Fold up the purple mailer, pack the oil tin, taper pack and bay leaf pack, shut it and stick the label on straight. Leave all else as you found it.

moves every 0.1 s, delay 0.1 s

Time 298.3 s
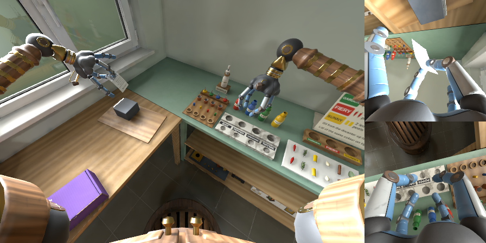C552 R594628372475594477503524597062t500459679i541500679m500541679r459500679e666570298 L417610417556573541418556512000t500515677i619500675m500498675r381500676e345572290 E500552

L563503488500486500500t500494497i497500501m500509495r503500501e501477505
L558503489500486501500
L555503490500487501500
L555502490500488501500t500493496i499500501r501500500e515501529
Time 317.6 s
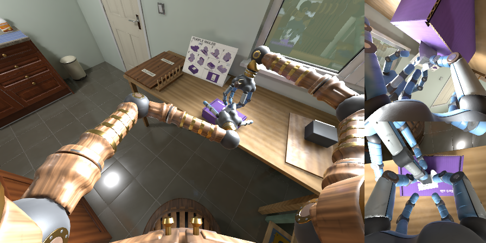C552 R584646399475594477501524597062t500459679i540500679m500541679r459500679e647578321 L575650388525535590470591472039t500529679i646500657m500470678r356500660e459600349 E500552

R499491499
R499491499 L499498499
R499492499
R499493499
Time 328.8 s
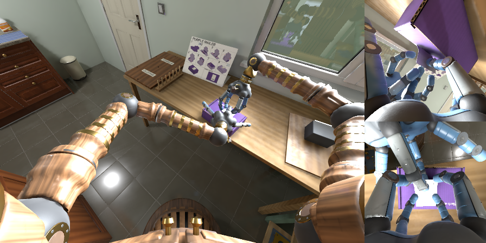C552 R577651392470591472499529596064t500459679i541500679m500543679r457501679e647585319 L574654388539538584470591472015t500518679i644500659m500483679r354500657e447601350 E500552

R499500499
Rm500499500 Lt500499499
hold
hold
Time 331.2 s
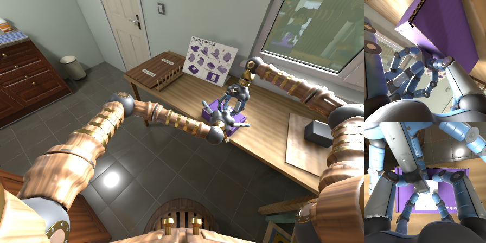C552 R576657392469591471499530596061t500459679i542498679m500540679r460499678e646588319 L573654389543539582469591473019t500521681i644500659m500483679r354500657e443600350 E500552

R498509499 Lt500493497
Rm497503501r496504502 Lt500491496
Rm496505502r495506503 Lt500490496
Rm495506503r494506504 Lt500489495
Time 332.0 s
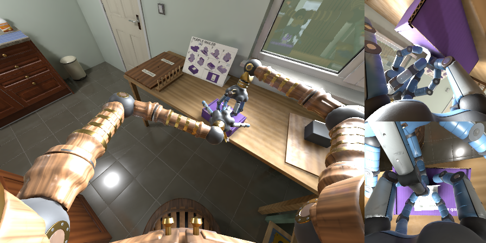C552 R576658392470591472499529596059t500460679i541500679m502538678r462498678e646589320 L573654389543538582469591473015t500518680i644500659m500483679r354500657e443600350 E500552

Rr491507503 Lt500501500
Rm495508503r491507503 L499501499t500506504
R501501499r491506503 Lt500507504
R501492499m495509503r490506503
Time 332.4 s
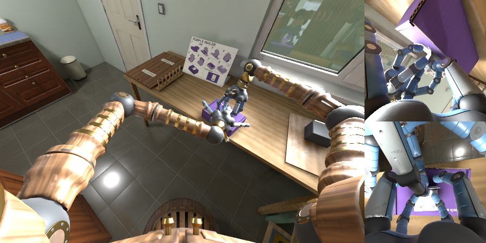C552 R576658392470591472499529596060t500460679i541500679m500539678r461500678e646589320 L573654389543538582469591473012t500514678i644500659m500483679r354500657e444600351 E500552

R502486501m496508503
R503483503m500502501r496500501
R509484508501500499500m504495498r504496498e498488505
R519489517502500498500m504494498r506495498e496487507
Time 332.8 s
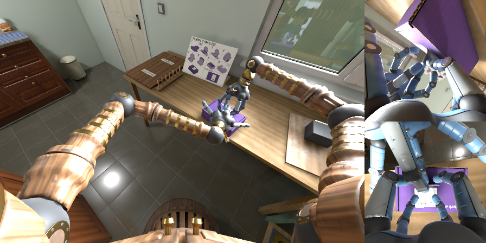C552 R577653393470591472499529596068t500460679i541500679m496547681r452505681e647585320 L573654388543538582469591473014t500517679i644500659m500483679r354500657e443600350 E500552

R524495523503500497500r506496498e493491509 L499499499498501501500
R522498526503500497500m501498499e489492513 L500501500494501504500
R511501528502500497500 L499501501490502506500
R494507530502500498500 L499501500488502507500e502479506
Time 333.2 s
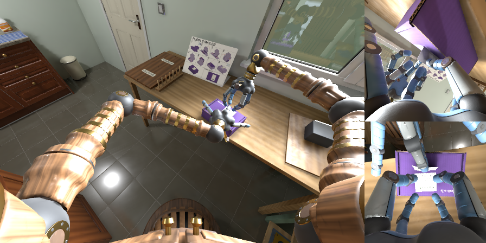C552 R587651404473593475500526597062t500459679i541500679m499541679r459500679e642581325 L573654388543545578465588468014t500517679i644500659m500483679r354500657e443597351 E500552

R482511531502500498500 L498500500486502508500
R478513531 L499500500486503508500
R480514526 L500501500486503508500
R486516516 L500500500488502507500
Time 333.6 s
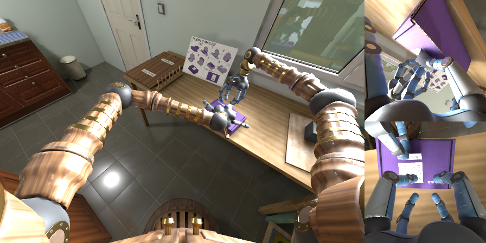C552 R580656418474593476500525597062t500459679i541500679m500541679r459500679e628583336 L573656388539564566454576453014t500517679i644500659m500483679r354500657e444587353 E500552

R492517507502500499500 L500500498491501505500e507485503
R495516503
R497511501e491504504 L500499499498500501500
R498505499
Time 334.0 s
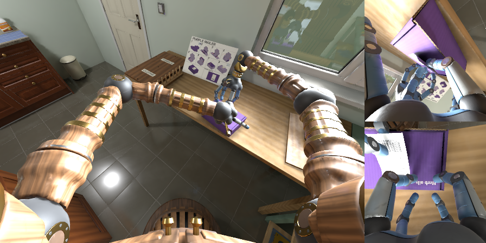C552 R578663422475594476500524597062t500459679i541500678m500541679r459500679e624586338 L573656388536573558449568447014t500517679i644500659m500483679r354500657e446583354 E500552

L498499500
Ri501501501
hold
Ri501501502
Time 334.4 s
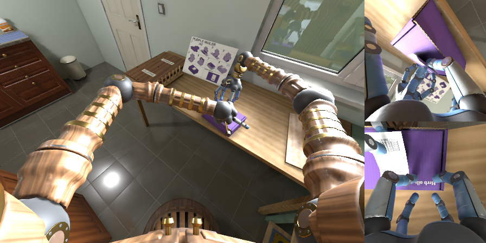C552 R578663423474594476500524597062t500459679i540499678m500541679r459500679e624585339 L573657388535574557449567446014t500517679i644500659m500483679r354500657e446583355 E500552

Lt500497500i502500498m500503500
Ri501502502 L499498499t500494500m500505500
Lm500506500
Ri502502502 L498498499t500494500m500506500
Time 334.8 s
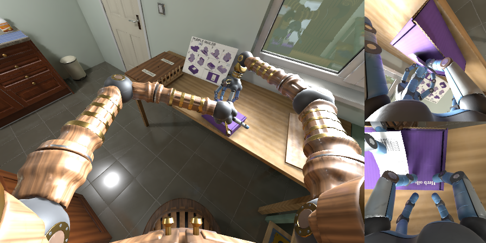C552 R578663423474594477500524597063t500459679i540499678m500541679r459500679e624585339 L573656388535574557449567446007t500513679i644500660m500486679r354500657e446583355 E500552

L498498498t500494500m500506500
Rt500501500i502503502 L498497498t500498499m500503499
Lt500495497i501500499m500508496r502500502
Lt500492495i498500502m500513492r506500505
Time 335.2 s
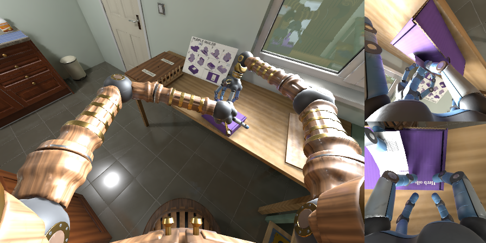C552 R578663423474594477500524597063t500459679i540499679m500541679r459500679e624585338 L572656388535574558449567446000t500509679i643500660m500490680r354500657e446583355 E500552

L499499499t500489494i494500505m500516490r508500506
Li492500506r508500506
Ri503504501 Li492500506r508500506
Rt500502499 Li494500504r508500505
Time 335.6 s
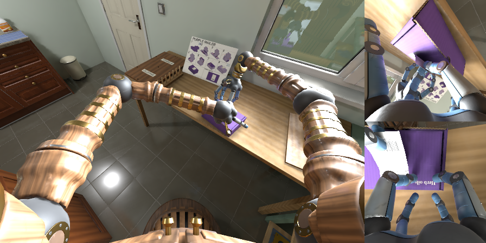C552 R578663423473594477500524597063t500459679i540499679m500541679r459500679e624585338 L572656388535574558449567446000t500507678i634500668m500492679r362500664e446583355 E500552

Li498500501r508500505
Ri503504502 Lr508500505
Li503500498r507500504
Lr507500504
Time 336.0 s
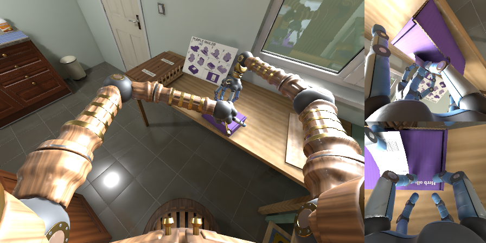C552 R578663423474594477500524597062t500459679i540499678m500541679r459500679e624585338 L572656388535574558449567446000t500507678i625500674m500492679r372500670e446583355 E500552

Ri504505502 L499496499i504500497r507500504
Rt500501500 L499492499500500501500
L499490498499500501500r506500503
L500489498r505500503
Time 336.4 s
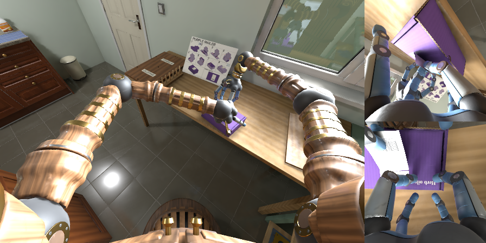C552 R578663422473594477500524597062t500459679i541499679m500541679r459500679e624585338 L572654388535574557448566446000t500507679i624500674m500492679r380500675e446581355 E500552

Ri503506502 L500488498
Rt500502500 L499489498
L499491500502500499500
L499492501504500496500
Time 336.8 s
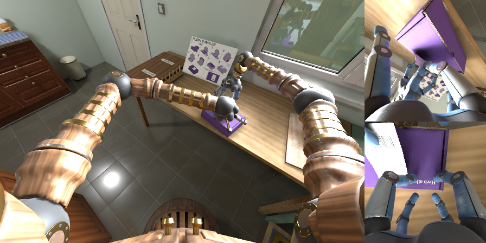C552 R578663423474594477500524597062t500459679i541500679m500541679r459500679e624585339 L573650388535574557449566446000t500507678i623500675m500492679r384500677e446579355 E500552

Ri502505502 L499494500507501492500e486507499
Ri502506502 L497496499511503489500e480515497
L496498497513504487500
L496500496513504486500
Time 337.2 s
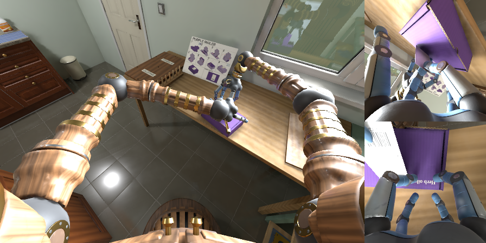C552 R578663423473594477500524597062t500460679i541500679m500541679r459500679e624585339 L573647389543564564455576454000t500507678i623500675m500492679r384500677e440582355 E500552

L497501496512504487500
Ri502506501 L497501497511503489500
L498500498507502493500
hold
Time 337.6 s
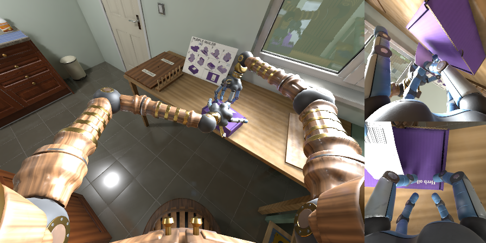C552 R578663423473594477500524597062t500460679i541500679m500541679r459500679e624585339 L572647387557542571469591472000t500507678i623500675m500492679r384500677e430598350 E500552

Rt500501499i501506501
hold
hold
Rt500499500
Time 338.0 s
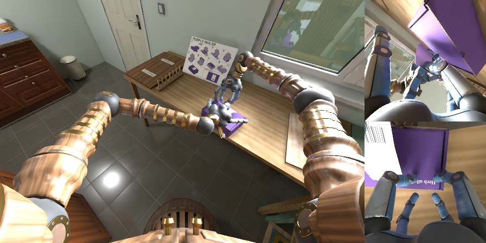C552 R578663423473594477500524597061t500460678i541499679m500541679r459500679e624585339 L572646388558540571470591473000t500507678i623500675m500492679r384500677e430599350 E500552

hold
L499500500
Ri501507500
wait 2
R498495500t500499501i500507501
R499484500
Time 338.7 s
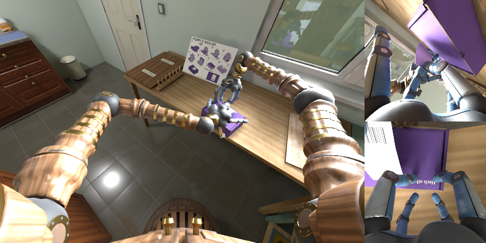C552 R578663423474594477500524597062t500460678i542500679m500541679r459500679e624585339 L572647388558540571470591473000t500507678i623500675m500492679r384500677e429599350 E500552

R499473497i499500500
R501469492500501499500i499495499e506484499
R506475481i499495499 L498502497500500501500
R510482470500501500500 L497506498499501502500
